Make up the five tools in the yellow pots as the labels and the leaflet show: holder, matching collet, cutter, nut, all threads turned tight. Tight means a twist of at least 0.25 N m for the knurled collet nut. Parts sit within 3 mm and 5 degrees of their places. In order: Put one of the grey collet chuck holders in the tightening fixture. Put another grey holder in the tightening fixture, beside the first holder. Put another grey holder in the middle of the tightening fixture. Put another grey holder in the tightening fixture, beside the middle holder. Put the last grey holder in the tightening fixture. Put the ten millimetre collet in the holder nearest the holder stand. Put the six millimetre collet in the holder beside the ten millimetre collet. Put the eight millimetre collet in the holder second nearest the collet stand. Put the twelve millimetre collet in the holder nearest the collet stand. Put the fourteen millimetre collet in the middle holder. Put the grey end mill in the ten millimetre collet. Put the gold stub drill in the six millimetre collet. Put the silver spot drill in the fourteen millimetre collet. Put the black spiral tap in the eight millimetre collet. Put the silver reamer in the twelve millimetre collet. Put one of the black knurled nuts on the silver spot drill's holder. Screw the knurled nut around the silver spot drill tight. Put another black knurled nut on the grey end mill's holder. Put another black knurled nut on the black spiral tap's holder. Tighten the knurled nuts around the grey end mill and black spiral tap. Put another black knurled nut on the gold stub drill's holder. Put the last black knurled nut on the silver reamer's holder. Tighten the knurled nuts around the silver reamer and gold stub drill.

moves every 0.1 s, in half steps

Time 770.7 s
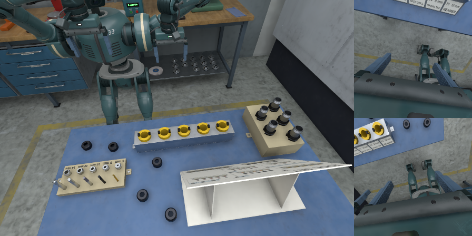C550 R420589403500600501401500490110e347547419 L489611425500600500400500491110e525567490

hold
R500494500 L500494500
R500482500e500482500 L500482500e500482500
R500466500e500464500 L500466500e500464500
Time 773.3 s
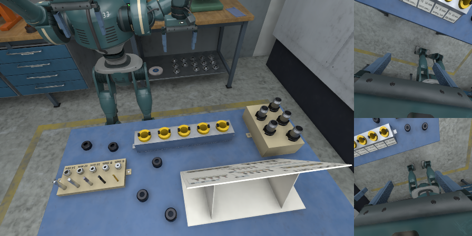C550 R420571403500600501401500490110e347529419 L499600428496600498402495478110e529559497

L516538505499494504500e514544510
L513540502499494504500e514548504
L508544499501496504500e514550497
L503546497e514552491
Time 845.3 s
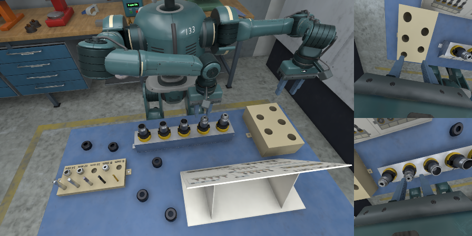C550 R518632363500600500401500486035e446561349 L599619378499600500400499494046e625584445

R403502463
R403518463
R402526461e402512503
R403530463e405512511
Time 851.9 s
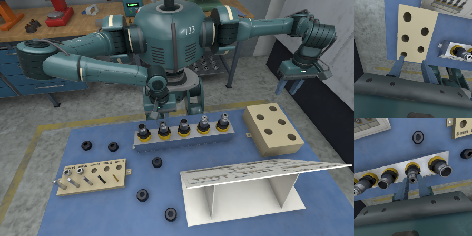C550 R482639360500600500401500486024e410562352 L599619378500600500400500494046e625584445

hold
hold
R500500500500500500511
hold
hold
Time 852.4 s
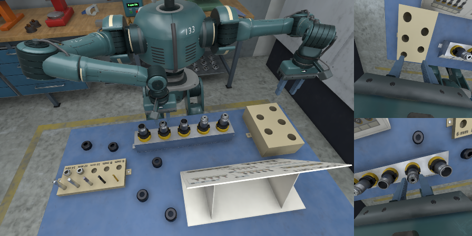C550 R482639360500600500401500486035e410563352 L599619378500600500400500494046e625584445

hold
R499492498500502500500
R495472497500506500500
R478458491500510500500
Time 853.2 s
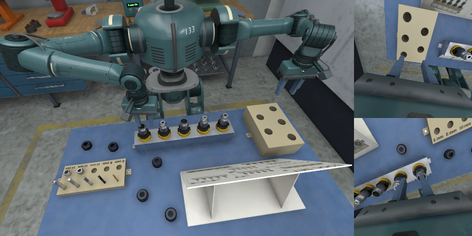C550 R464634352500600500400500505035e393562360 L599619378499600500400499494046e625584445

R410534459500520500500e425534546
R411538460500518500500e434534548
R411536460499516503500
R411536460499518503500
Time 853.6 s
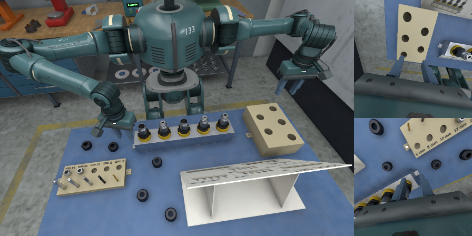C550 R445642343500600500402500518035e378570371 L599619378499600500400499494046e625584445

R411536460500518500500
R409538461500518500500
R408536459501518502500
R413536462501516502500
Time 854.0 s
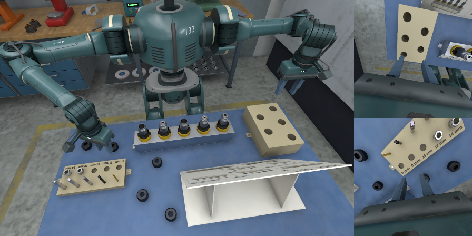C550 R425650334500600501405500531035e370576380 L599619378499600500400499494046e625584445

R416536463498516501500e480512530
R418534462498518501500
R423532465498520501500
R428536467500518500500
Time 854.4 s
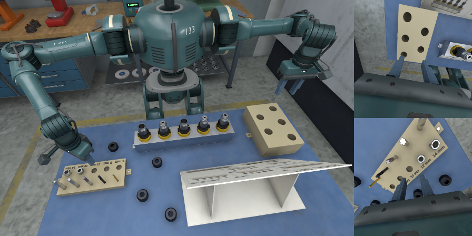C550 R408657327500600500410500544035e366579385 L599619378499600500400499494046e625584445

R431540470500514500500
R445542474500510500500
R470542487499506503500
R492532496
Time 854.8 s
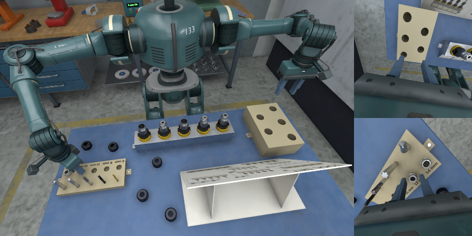C550 R399666323500600500413500550035e367582384 L599619378500600500400500494046e625584445

R500516500
hold
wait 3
R500500500500500500478
hold
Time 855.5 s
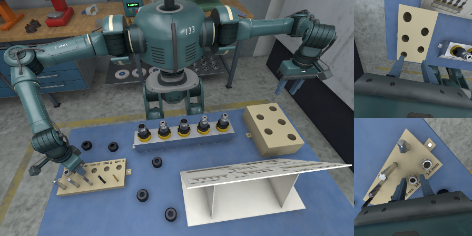C550 R399667322499600500413500550035e367582384 L599619378500600500400500494046e625584445

hold
hold
hold
hold
R500490500
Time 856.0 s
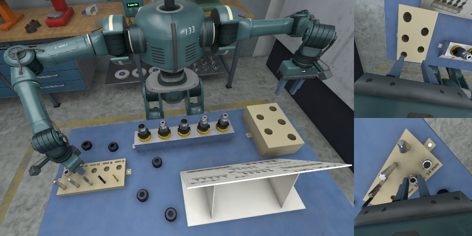C550 R399667322499600500413500550024e367582384 L599619378500600500400500494046e625584445

R502466499
R515444506
R539432521
R560434533
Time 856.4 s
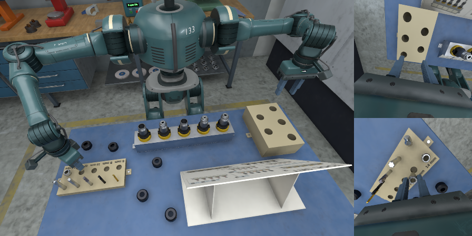C550 R401659324499600500413500550024e366581387 L599619378500600500400500494046e625584445

R573442541
R580450545
R583454546
R585456545501500497500
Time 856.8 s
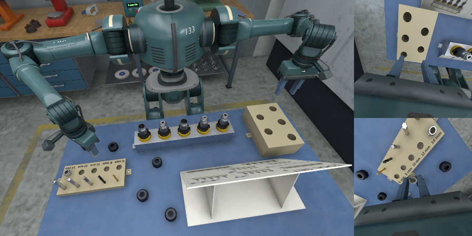C550 R419645334499600500413499550024e366578386 L599619378500600500400500494046e625584445

R585458545
R586456547
R583456546
R582458544e537464458
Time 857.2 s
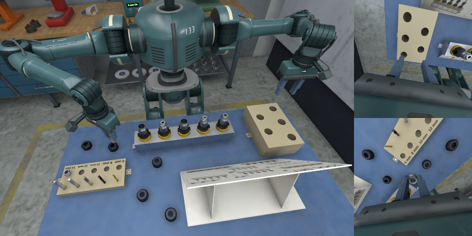C550 R437636344500600500413500550024e371574379 L599619378500600500400500494046e625584445

R577462541
R575466540
R573474541
R565486537
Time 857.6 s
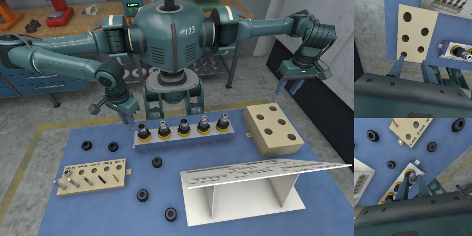C550 R454629353500600500413500550024e381566369 L599619378500600500400500494046e625584445

R549502526
R530514515
hold
R503504501
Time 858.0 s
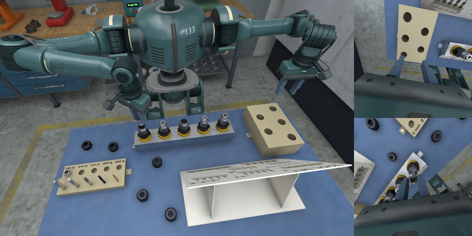C550 R461630357500600500413500550024e387565364 L599619378500600500400500494046e625584445

Re501492502
hold
hold
hold
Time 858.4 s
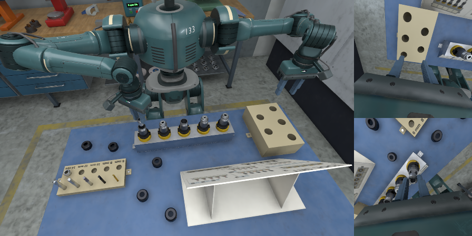C550 R461630357500600500413500550024e387564365 L599619378500600500400500494046e625584445

R498516501
R498532501
R498536501
R498530501
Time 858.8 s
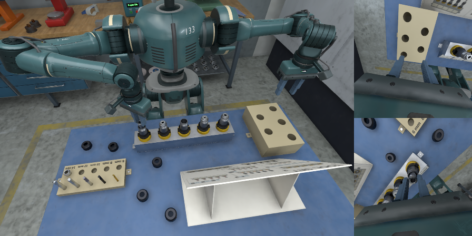C550 R461636357500600501413500550024e387566364 L599619378500600500400500494046e625584445

R500524500
R500520500
R500512500
hold
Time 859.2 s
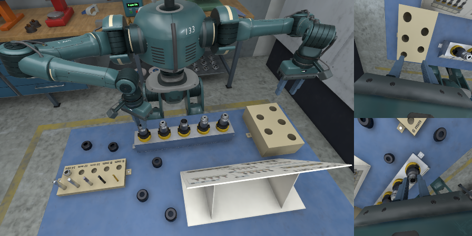C550 R461639357500600500413500550024e387568363 L599619378500600500400500494046e625584445

hold
R500502500500500500500
hold
hold
R500504500500500500511
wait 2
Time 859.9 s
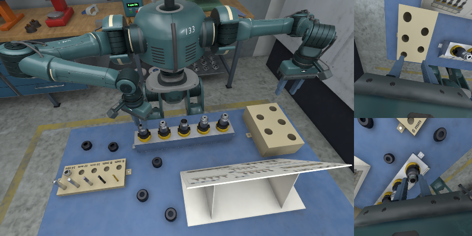C550 R461640357500600500413500550033e387568363 L599619378500600500400500494046e625584445

hold
R497484499
R492460496
R470456485500498500500
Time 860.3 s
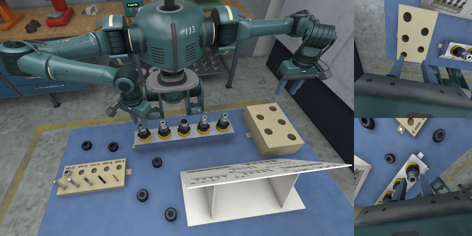C550 R460636357500600500413500550035e386567364 L599619378500600500400500494046e625584445

R437472470500496500500
R417498460500494500500e438520559
R409520455500494500500e442528560
R409534457501496502500e449534555
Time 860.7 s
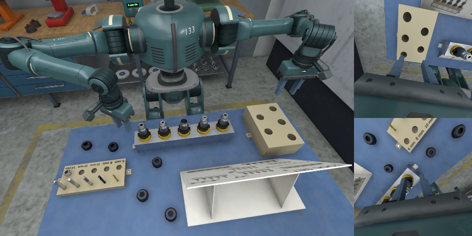C550 R444634349501600500411501546035e374571376 L599619378499600500400499494046e625584445

R409540457501496502500e460532549
R409542457
R412540458498496501500
R410542459498496501500
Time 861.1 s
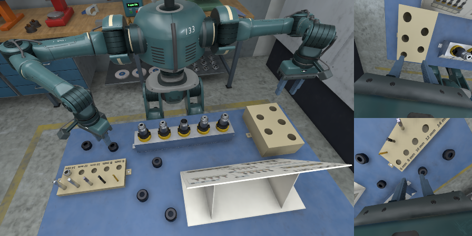C550 R425643339500600500410500544035e366578386 L599619378499600500400499494046e625584445

R409542457501496502500
R414540457501496502500
R416538459500496500500
R416538459498496501500
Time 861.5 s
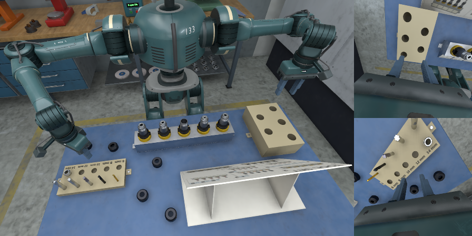C550 R406652330500600501409500541035e364582391 L599619378499600500400499494046e625584445

R420538462498496501500
R427540464498496501500
R432544466500496500500e509498484
R449544475e508500480
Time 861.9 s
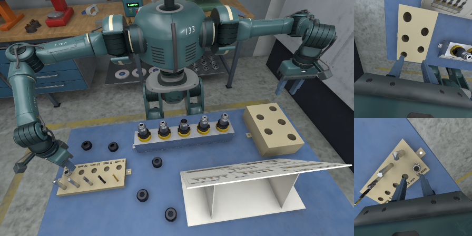C550 R390661322501600501408500538035e364583389 L599619378500600500400500494046e625584445

R476542485
R494534496
hold
hold
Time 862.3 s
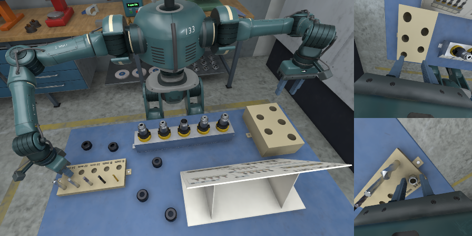C550 R386668320500600500408500538035e365584387 L599619378500600500400500494046e625584445

hold
hold
hold
R500500500500500500478
hold
